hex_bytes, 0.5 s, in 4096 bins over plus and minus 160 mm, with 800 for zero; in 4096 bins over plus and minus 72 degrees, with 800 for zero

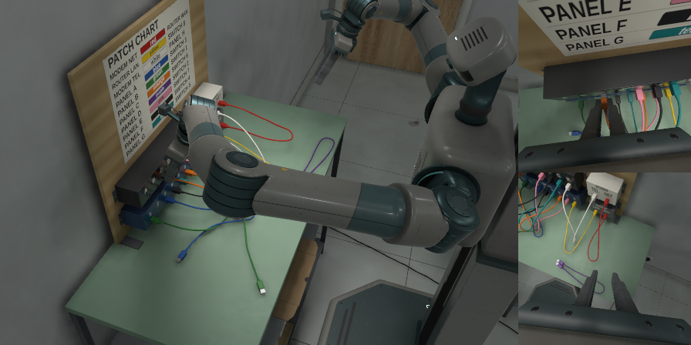R 206 794 1334, -37 93 3, 9 1 100, 34. L -222 892 966, -37 92 14, 34 0 94, 14. Base. Camera 1054, 1 67 74, 100 -2 0

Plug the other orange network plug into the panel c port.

800800800800800800BC589080C83A800800800FFF800800800
